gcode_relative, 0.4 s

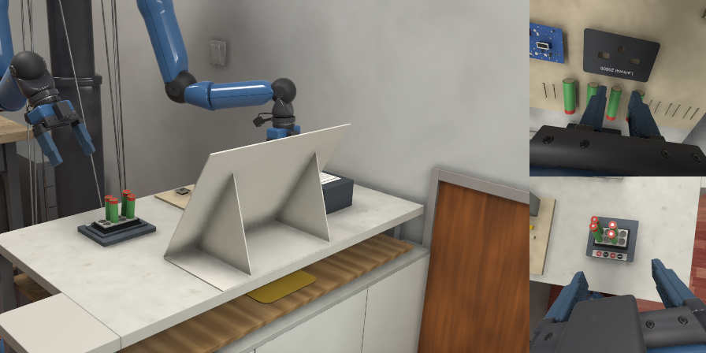R 511 -32 174, 39 37 -84, 69 -73 0, 94. L 365 552 56, 7 4 -100, -44 90 0, 33. Base. Camera 1901 -63 562, -90 32 -31, 33 94 4

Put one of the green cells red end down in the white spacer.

T2 G91 G1 X1.1 Y0.4 Z-27.3 A-0.2 B-0.4 C-0.4 S27.1
